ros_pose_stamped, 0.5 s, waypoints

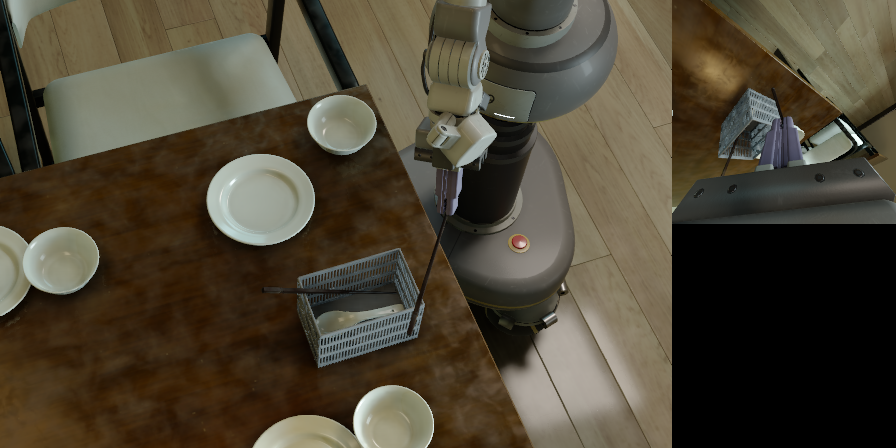R 503 38 191, 41 23 -88, -13 97 19, 3. Camera 1386 217 1563, -48 -19 -85, -43 90 4
pose: {position: {x: 0.5029, y: 0.0378, z: 0.1908}, orientation: {x: -0.042, y: 0.969, z: 0.108, w: 0.219}}
gripper: {position: 0.0025}

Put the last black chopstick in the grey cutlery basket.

pose: {position: {x: 0.5377, y: 0.0816, z: 0.2194}, orientation: {x: 0.264, y: 0.933, z: 0.167, w: 0.177}}
gripper: {position: 0.0002}
